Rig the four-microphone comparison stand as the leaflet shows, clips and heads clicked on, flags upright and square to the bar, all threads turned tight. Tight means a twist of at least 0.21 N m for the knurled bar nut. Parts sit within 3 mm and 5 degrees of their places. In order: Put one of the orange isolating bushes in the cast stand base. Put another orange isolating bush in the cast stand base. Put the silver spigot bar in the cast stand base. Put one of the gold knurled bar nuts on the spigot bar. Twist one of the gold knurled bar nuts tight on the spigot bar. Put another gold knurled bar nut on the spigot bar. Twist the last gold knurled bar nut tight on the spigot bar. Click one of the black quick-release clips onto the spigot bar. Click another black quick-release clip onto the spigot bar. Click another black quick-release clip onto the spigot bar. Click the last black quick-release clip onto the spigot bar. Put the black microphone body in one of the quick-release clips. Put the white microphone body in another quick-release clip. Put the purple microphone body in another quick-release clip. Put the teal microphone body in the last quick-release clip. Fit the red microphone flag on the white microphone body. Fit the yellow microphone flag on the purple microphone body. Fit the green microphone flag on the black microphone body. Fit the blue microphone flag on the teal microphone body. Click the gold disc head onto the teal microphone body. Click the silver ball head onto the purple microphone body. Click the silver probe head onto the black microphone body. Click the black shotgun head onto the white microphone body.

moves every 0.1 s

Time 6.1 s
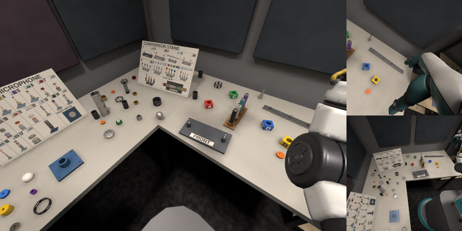C546 R608545326500600500569500572096t515488623i521606624m504606625r487607622l472604602e560560276 E543543

R498498500
E491501
E468503
E436506
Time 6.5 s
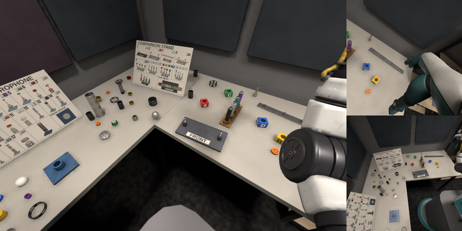C546 R602545333500600500564500576096t515488623i521606624m504606625r487607622l472604602e557560280 E540543

E401509
E373511
E356513
R499499499 E352513
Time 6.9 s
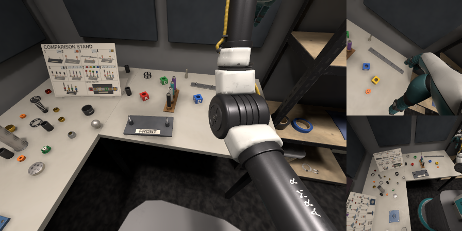C550 R538544371500600500519500598096t515488623i521606624m504606625r487607622l472604602e525559303 E511546

E363512
E387510
E422507
hold
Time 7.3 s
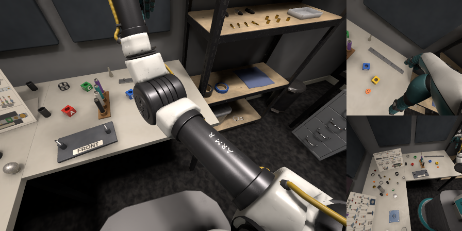C552 R471543374500600500473500596096t515488623i521606624m504606625r487607622l472604602e490558308 E484548

hold
hold
hold
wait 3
R500500500
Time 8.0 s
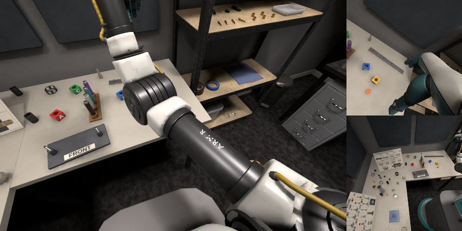C552 R466543373500600499470500595096t515488623i521606624m504606625r487607622l472604602e487558307 E482548

R505507505500502500500
R516520516499504501500
R529536528499508502500
R543551537499510502500
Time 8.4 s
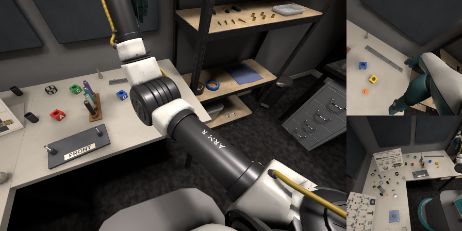C552 R471550379499600499474501597096t515488623i521606624m504606625r487607622l472604602e491563310 E482548

R553562539499512502500
R562568537500513501500
R566569532500514500500
R565565525501513498500
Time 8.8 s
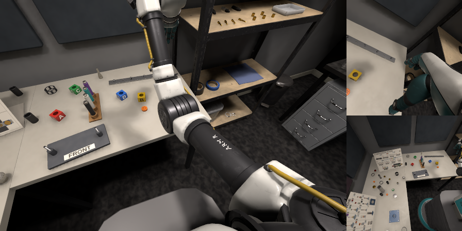C552 R493576393497600498491502600096t515488623i521606624m504606625r487607622l472604602e506581313 E482548

R560557517501511498500
R549544510502508498500
R534529505502506498500
R518514502
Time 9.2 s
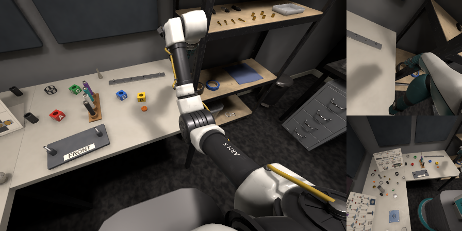C552 R513595399499600500503500600096t515488623i521606624m504606625r487607622l472604602e519594312 E482548

R506504499
R501499499500500499500
hold
R499498499
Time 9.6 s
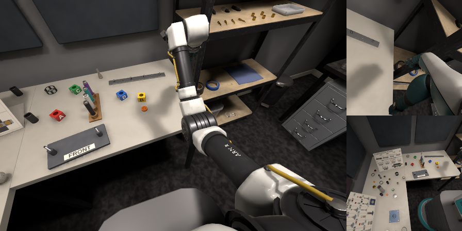C552 R515596399500600500504500600096t515488623i521606624m504606625r487607622l472604602e521595312 E482548

hold
hold
R499497498
R498496497
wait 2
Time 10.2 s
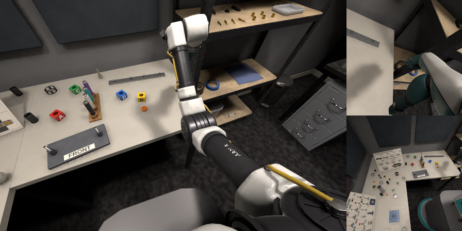C552 R515596398500600500504500600096t515488623i521606624m504606625r487607622l472604602e520595312 E482548

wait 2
Rr500498500
Ri501500500m501500500r500475500l501490505
Ri502500500m502500500r501445484l504460505
Rr502440459l507438484
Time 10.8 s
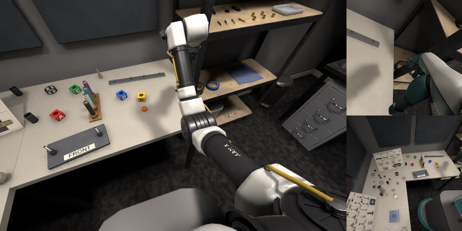C552 R515596398500600500504500600096t515488623i522605624m505606625r488565615l474578610e520595312 E482548

Ri502500500r502461446l506447457
Rr502486464l503474456
Rr501498487l500497472
Rr500500498l500500493
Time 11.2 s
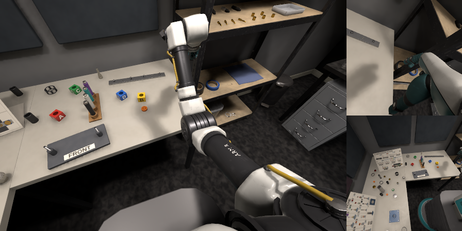C552 R515596398500600500504500600096t515488623i524605624m506606625r490539570l478539562e520595312 E482548

Rr500501496l501501496
B501501504
Rr500500498 B503502510
Rr500500499l500500499 B505503517
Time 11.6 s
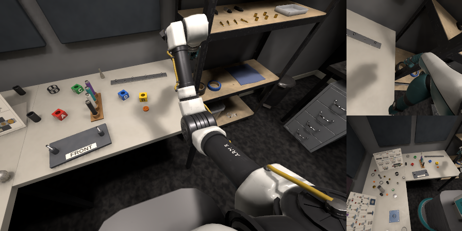C552 R515596399500600500504500600096t515488623i524605624m506606625r490540567l479539560e520595312 E482548

B507504524
B508505531
B510506537
B512508543
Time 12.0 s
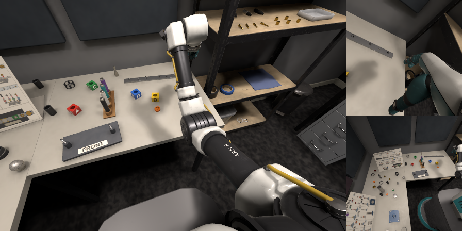C552 R514596399500600500504500600096t515488623i524605624m506606625r490540566l479539560e522595311 E482548

B514509550
B515510556
B517511560
B518513566
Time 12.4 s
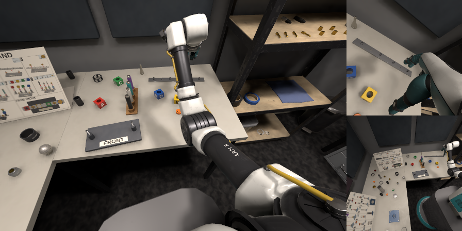C552 R514596399500600500504500600096t515488623i524605624m506606625r490540566l479539560e522595311 E482548

B519513571
B520514576
B522515579
B522516582
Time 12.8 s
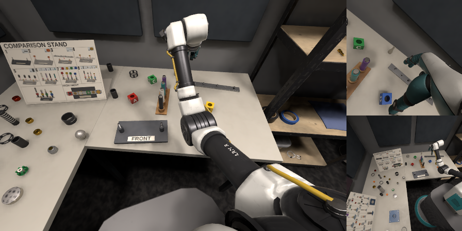C552 R514596399500600500504500600096t515488623i524605624m506606625r490540566l479539560e523595310 E482548

B523516584
B523516586
B523516587
B524517590
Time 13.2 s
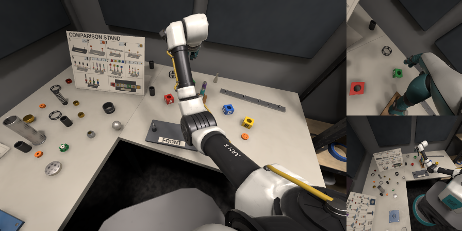C552 R515596398500600500504500600096t515488623i524605624m506606625r490540566l479539560e524595310 E482548

B524517591
B525518591
B524517589
B524517588
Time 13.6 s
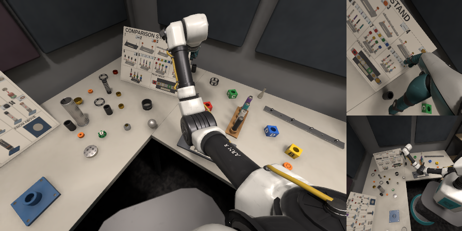C552 R515596398500600500504500600096t515488623i524605624m506606625r490540566l479539560e524595310 E482548

B523517588
B523516586
B522515583
B521515578
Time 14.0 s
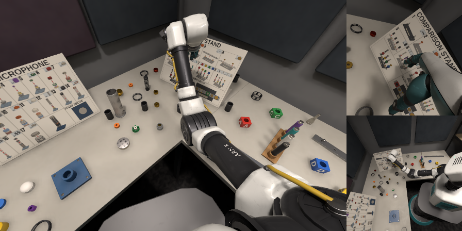C552 R515596398500600500504500600096t515488623i524605624m506606625r490540566l479539560e524595310 E482548

B521515576
B519513571
B518512568
B517511562
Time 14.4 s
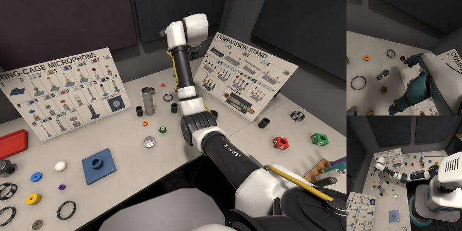C552 R515596398500600500504500600096t515488623i524605624m506606625r490540566l479539560e523595310 E482548

B516510556
B514509550
B512508545
B510507538
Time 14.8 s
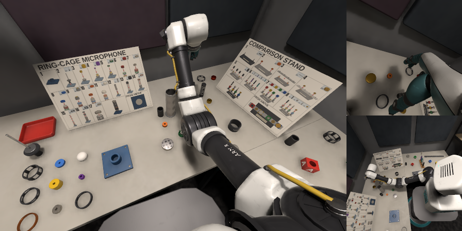C552 R515596398500600500504500600096t515488623i524605624m506606625r490540566l479539560e522595311 E482548

B508506532
B507505525
B505503518
B503502511
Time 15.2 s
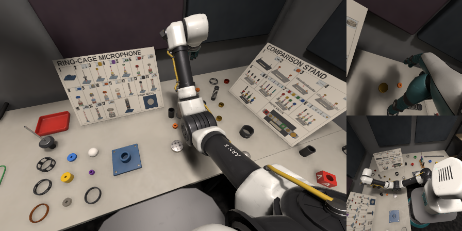C552 R515596398500600500504500600096t515488623i524605624m506606625r490540566l479539560e521595311 E482548

hold
hold
hold
hold
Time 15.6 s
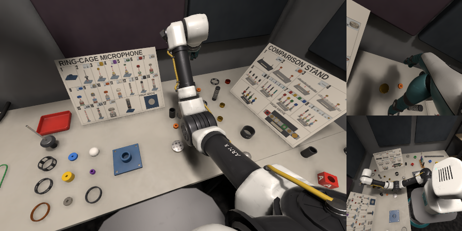C552 R515596398500600500504500600096t515488623i524605624m506606625r490540566l479539560e520595312 E482548

hold
R500500500t500501500i500499500m500499500
R506508504500498500500t500512501i500485501m500488500
R514519510500495500500
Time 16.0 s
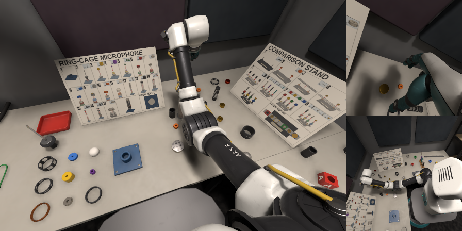C552 R516598400500600500502500600089t515494624i524596626m506600625r490540566l479539560e521596312 E482548

R523531517500493500500t500514501i500487500m500488500
R528538521500491500500t500511500i500489500m500488500
R530543523501490500500t500513500i500488500m500488500
R530544523501490500500t500513500i500489500m500488500
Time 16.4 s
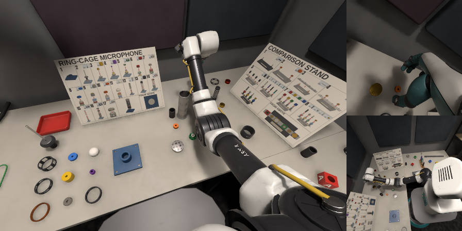C552 R527613408500600499490501600059t515509624i524581625m506585625r490540566l479539560e532598312 E482548

R530543523501490500500t500510500i500495500m500490500
R529540522501491500500t500503500i500497500m500495500
R524533518501492500500t500502500m500496500
R517523513501495500500t500504499i500496499m500498499r500500499
